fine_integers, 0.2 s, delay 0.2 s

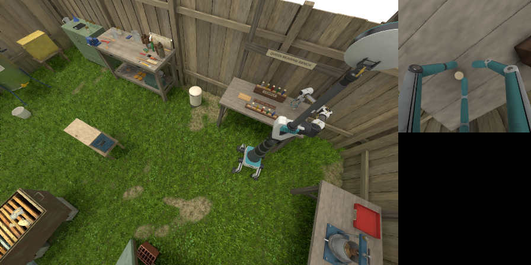R 692 -294 869, -1 1 -100, 98 19 0, 37, tips 0 -24 200, 21 12 200, -22 12 199. Base. Camera -845 595 2446, 43 13 -89, 30 -95 0
69221,-29449,86909,-19914,-24195,-22,3659,0,-2445,19982,2141,1220,19953,-2179,1223,19912,0,0,0

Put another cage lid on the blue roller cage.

70645,-33699,85343,-19967,-24268,-6,3653,0,-2451,19979,2162,1210,19899,-2192,1219,19906,-1,-9,0
